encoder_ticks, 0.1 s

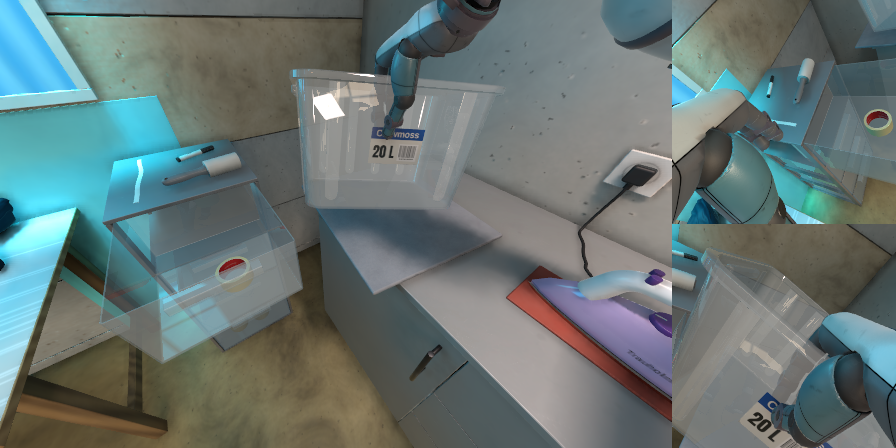R joints 146 40 -85 116 -100 71 -125, 686 16 285, 6 9 -99, 88 46 9, 0, tips 21 48 152, 29 69 153, 3 64 152. L joints 130 123 -46 117 112 -96 1, 290 630 362, -1 1 -100, -100 -1 1, 119, tips 22 14 152, 30 -130 154, 6 -130 154. Torso joints 285. Camera 259 17 421, 73 15 -67, 21 -98 0
3711,2507,1085,3370,915,2851,620,0,21,48,152,29,69,153,3,64,152,3530,3448,1520,3379,3317,956,2063,119,22,14,152,30,-130,154,6,-130,154,285

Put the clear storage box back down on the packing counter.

3662,2597,1083,3430,838,2750,547,0,24,68,144,29,62,150,7,51,143,3531,3450,1518,3380,3316,957,2062,119,22,14,152,30,-130,154,6,-130,154,286
